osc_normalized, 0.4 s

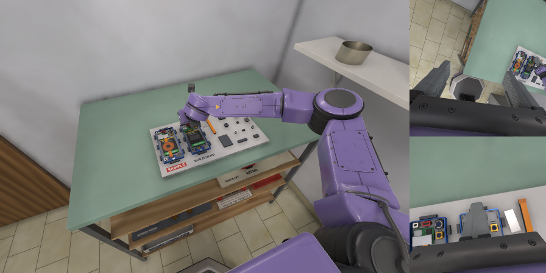R 644 -165 44, 63 1 -78, 1 -100 -1, 0. L 508 339 383, 28 -18 -94, 17 -96 23, 94. Base. Head -22 48. Camera 126 -29 529, 62 -25 -74, -37 -93 0

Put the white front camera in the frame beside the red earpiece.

[-0.235, -0.339, 0.085, 0.000, 0.000, 0.000, 0.45, 0.000, 0.000, 0.000, 0.000, 0.000, 0.000, -1.00, 0.000, 0.000, 0.000, 0.000, 0.000]
